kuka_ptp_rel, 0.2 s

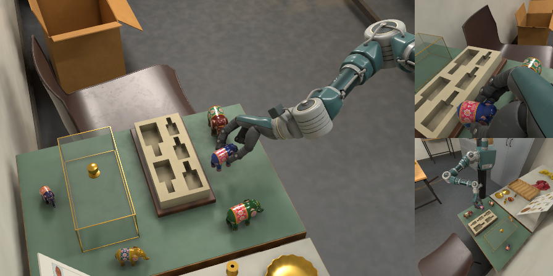R joints 50 60 -67 122 12 -70 137, 577 -185 83, 57 43 -70, 60 -80 0, 26, tips 15 27 124, 24 67 125, 6 68 125, -10 42 56, -22 42 51. Torso joints 618. Base. Camera 535 675 1079, 7 -67 -74, -99 -10 0

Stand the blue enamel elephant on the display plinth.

PTP_REL {A1 1.46, A2 2.28, A3 0.38, A4 -2.23, A5 5.13, A6 10.54, A7 -6.94}
GRIP(11.1)
